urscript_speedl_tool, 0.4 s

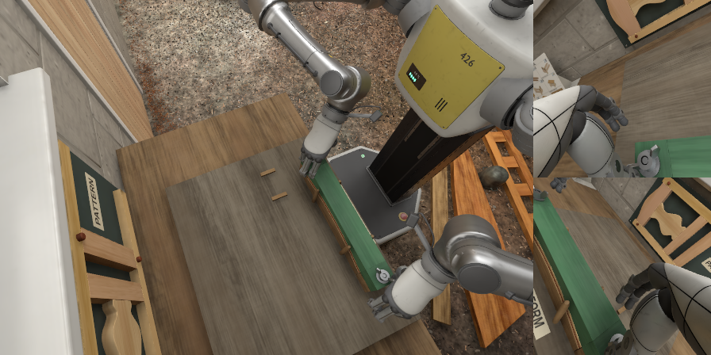R 133 687 367, 0 100 1, -60 0 -80, 61, tips 12 8 134, 26 85 135, 6 85 135, -11 43 71. L 261 687 36, 0 100 1, 66 -1 75, 62, tips 12 -7 134, 26 -85 135, 7 -86 135, -11 -44 71. Base. Camera 835, -1 90 43, 100 1 0

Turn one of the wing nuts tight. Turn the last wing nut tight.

speedl(in_tool([-0.001, 0.032, 0.001, 0.00, 0.00, 0.00]), a=5) # right
rq_move(139) # right
set_thumb([0.003, 0.015, 0.000]) # right
set_index([0.000, 0.000, 0.000]) # right
set_middle([0.000, 0.000, 0.000]) # right
set_ring([0.000, 0.000, 0.000]) # right
speedl(in_tool([0.016, -0.030, 0.000, 0.00, 0.00, 0.00]), a=5) # left
rq_move(136) # left
set_thumb([0.002, -0.018, -0.001]) # left
set_index([0.000, 0.000, 0.000]) # left
set_middle([0.000, 0.000, 0.000]) # left
set_ring([0.000, 0.000, 0.000]) # left
set_base([-0.001, 0.000, 0.000])
